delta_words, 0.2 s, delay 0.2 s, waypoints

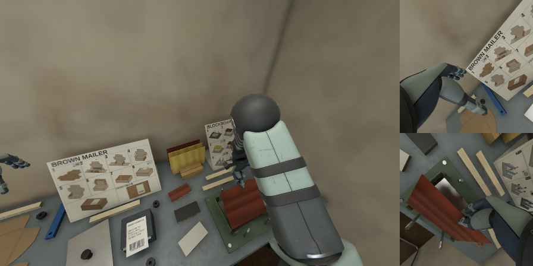R 195 558 335, 34 64 -69, -16 76 63, 0, tips 13 35 105, 20 44 105, 5 46 105, -9 36 47. L -573 360 248, 0 100 0, 38 0 -93, 81, tips 13 10 103, 18 -89 104, 3 -89 105, -11 -90 102. Base. Head -22 37. Camera 717, 0 61 80, 100 0 0

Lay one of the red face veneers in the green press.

R right 2 down 27 near 3 tipaway 1 tipleft 2t503517493i498491496m500494497r500500500 L right 1 up 1 near 1 tipaway 0 B500500500
